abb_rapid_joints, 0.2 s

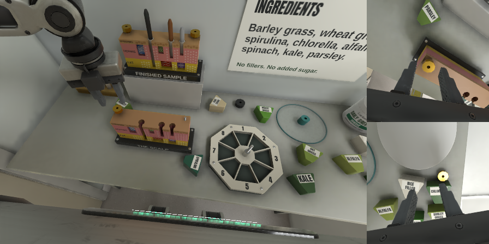R joints 103 80 -121 68 -80 74 -21, 383 -598 96, 1 2 -100, 11 -99 -2, 40. L joints 107 57 -110 122 94 -80 79, 369 218 162, 0 0 -100, 27 -96 0, 40. Torso joints 420. Base. Head 5 57. Camera 110 6 480, 54 5 -84, 9 -100 0
T_ROB_R: MoveAbsJ [103.1,80.4,-120.7,67.5,-79.6,74.4,-21.3], vmax, fine, tool0;
T_ROB_R: g_MoveTo 40.2;
T_ROB_L: MoveAbsJ [106.6,57.1,-110.0,122.2,94.3,-80.3,78.9], vmax, fine, tool0;
T_ROB_L: g_MoveTo 40.0;
Set_torso [420.2];
Set_base [0.0,0.0,0.0];
Set_head [5.0,57.1];

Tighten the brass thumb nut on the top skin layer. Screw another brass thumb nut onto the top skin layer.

T_ROB_R: MoveAbsJ [93.7,74.8,-121.9,55.5,-72.1,67.6,-21.5], vmax, fine, tool0;
T_ROB_L: MoveAbsJ [106.6,57.2,-110.0,122.2,94.3,-80.3,78.9], vmax, fine, tool0;
